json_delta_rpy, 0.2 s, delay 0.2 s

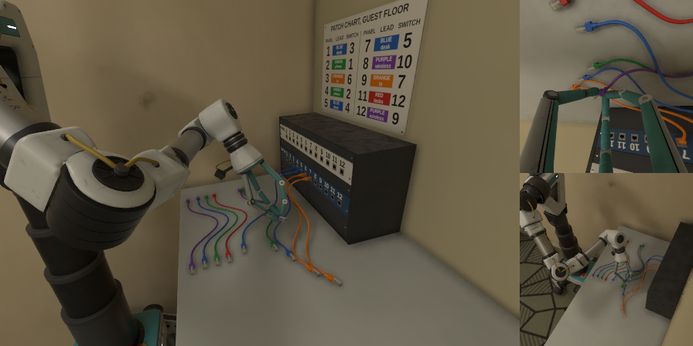R 574 -152 898, 39 -33 -86, 73 68 6, 7, tips 0 -21 199, 4 2 199, -4 1 199. Base. Camera 395 -685 1262, 22 89 -40, 96 -27 -6

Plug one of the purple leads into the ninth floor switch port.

{"arm": {"position": {"x": 10.2, "y": 7.3, "z": 7.0}, "rotation": {"roll": -0.8, "pitch": -0.7, "yaw": 7.8}, "grip": 0.06}}
